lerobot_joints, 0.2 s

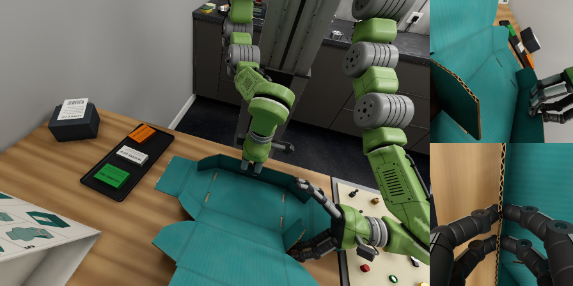R joints -21 -3 72 38 63 -147 77, 483 -24 938, -11 1 -99, 99 8 -11, 0, tips 18 -5 146, 18 7 146, -18 4 145, -18 -8 146. L joints 16 35 21 22 117 -121 82, 625 101 970, 8 -97 -22, -56 -22 80, 126, tips 19 89 137, 18 -89 137, -18 -89 137, -18 89 137. Torso joints 745. Base. Camera 879 -53 1427, -67 -15 -73, -30 95 9
{"right_j1.pos": -21.5, "right_j2.pos": -3.4, "right_j3.pos": 72.3, "right_j4.pos": 37.6, "right_j5.pos": 62.6, "right_j6.pos": -147.0, "right_j7.pos": 77.1, "right_grip.pos": 0, "right_thumb_x.pos": 18.2, "right_thumb_y.pos": -5.1, "right_thumb_z.pos": 145.8, "right_index_x.pos": 18.4, "right_index_y.pos": 7.3, "right_index_z.pos": 145.6, "right_middle_x.pos": -18.4, "right_middle_y.pos": 4.5, "right_middle_z.pos": 144.9, "right_ring_x.pos": -18.4, "right_ring_y.pos": -8.0, "right_ring_z.pos": 145.7, "left_j1.pos": 15.6, "left_j2.pos": 34.9, "left_j3.pos": 20.9, "left_j4.pos": 21.6, "left_j5.pos": 116.6, "left_j6.pos": -120.9, "left_j7.pos": 81.7, "left_grip.pos": 100, "left_thumb_x.pos": 18.7, "left_thumb_y.pos": 89.0, "left_thumb_z.pos": 136.6, "left_index_x.pos": 18.4, "left_index_y.pos": -89.4, "left_index_z.pos": 137.0, "left_middle_x.pos": -18.4, "left_middle_y.pos": -88.5, "left_middle_z.pos": 137.0, "left_ring_x.pos": -18.4, "left_ring_y.pos": 89.3, "left_ring_z.pos": 136.7, "t1.pos": 744.7, "forward.pos": 0.0, "left.pos": 0.0, "turn_left.pos": 0.0}

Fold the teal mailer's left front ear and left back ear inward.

{"right_j1.pos": -21.6, "right_j2.pos": -3.2, "right_j3.pos": 71.2, "right_j4.pos": 37.8, "right_j5.pos": 62.1, "right_j6.pos": -146.5, "right_j7.pos": 76.4, "right_grip.pos": 0, "right_thumb_x.pos": 18.6, "right_thumb_y.pos": 16.1, "right_thumb_z.pos": 133.2, "right_index_x.pos": 18.4, "right_index_y.pos": -25.7, "right_index_z.pos": 124.9, "right_middle_x.pos": -17.4, "right_middle_y.pos": -21.5, "right_middle_z.pos": 128.9, "right_ring_x.pos": -18.4, "right_ring_y.pos": 26.1, "right_ring_z.pos": 122.1, "left_j1.pos": 14.4, "left_j2.pos": 35.3, "left_j3.pos": 20.3, "left_j4.pos": 21.7, "left_j5.pos": 116.1, "left_j6.pos": -119.3, "left_j7.pos": 80.9, "left_grip.pos": 100, "left_thumb_x.pos": 18.7, "left_thumb_y.pos": 88.9, "left_thumb_z.pos": 136.6, "left_index_x.pos": 18.4, "left_index_y.pos": -89.6, "left_index_z.pos": 136.9, "left_middle_x.pos": -18.4, "left_middle_y.pos": -90.4, "left_middle_z.pos": 136.1, "left_ring_x.pos": -18.4, "left_ring_y.pos": 89.4, "left_ring_z.pos": 136.6, "t1.pos": 744.2, "forward.pos": 0.0, "left.pos": 0.0, "turn_left.pos": 0.0}
